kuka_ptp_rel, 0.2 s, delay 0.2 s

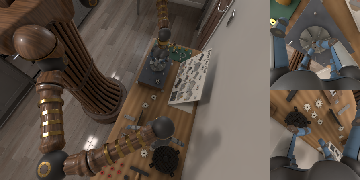R joints 70 86 -84 107 88 -96 -48, 632 -436 1136, 0 0 -100, 10 99 0, 44, tips 0 -32 179, 146 0 157, 0 32 179, -146 0 157. L joints 45 92 -109 118 -97 72 65, 577 161 989, 0 -1 -100, 99 -16 0, 17, tips 0 18 177, 115 0 177, -4 -19 176, -116 0 177. Torso joints 423. Base. Camera 558 -538 1938, -11 39 -91, 98 22 -2

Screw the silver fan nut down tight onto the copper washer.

R: GRIP(43.9)
L: PTP_REL {A1 0.10, A2 -0.13, A3 0.11, A4 0.08, A5 -0.08, A6 0.13, A7 2.76}
L: GRIP(4.4)
L: SET_thumb({thumb_x 1.0, thumb_y 16.6, thumb_z 10.5})
L: SET_middle({middle_x -6.6, middle_y -22.0, middle_z 14.5})
